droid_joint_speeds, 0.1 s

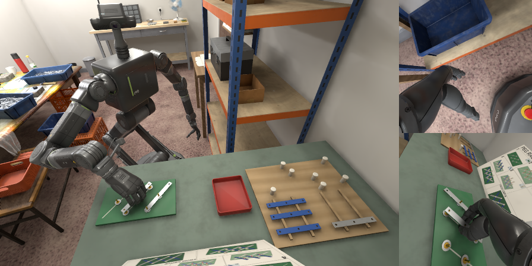R joints 11 64 8 108 65 -74 5, 453 -440 879, 0 0 -100, 99 14 0, 12, tips 15 33 124, 21 61 126, 4 59 125, -12 56 122, -28 56 110. L joints -1 42 -61 48 56 -7 65, 102 400 347, -26 -48 -84, -57 -62 53, 96, tips 15 12 123, 21 -106 124, 4 -106 125, -13 -107 122, -28 -104 102. Torso joints 239. Base. Camera 868 -614 1472, -43 63 -65, 86 51 -6

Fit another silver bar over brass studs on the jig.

[0.00, 0.00, 0.00, 0.00, 0.00, 0.00, 0.00, 1.00, 0.000, 0.000, 0.000, 0.000, 0.000, 0.000, 0.000, 0.000, 0.000, 0.000, 0.000, 0.000, 0.000, 0.000, 0.000, 0.00, 0.00, 0.00, 0.00, 0.00, 0.00, 0.00, 0.00, 0.000, 0.000, 0.000, 0.000, 0.000, 0.000, 0.000, 0.000, 0.000, 0.000, 0.000, 0.000, 0.000, 0.000, 0.000, 0.000, 0.000, 0.000, 0.00]
